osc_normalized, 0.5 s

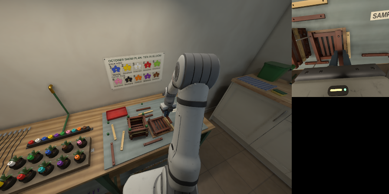R 485 -145 134, 0 0 -100, 13 -99 0, 15. Camera 7 131 726, 77 -17 -62, -22 -98 0

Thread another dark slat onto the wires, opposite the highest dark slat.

[-0.002, 0.000, -0.357, 0.000, 0.000, 0.000, 1.00]
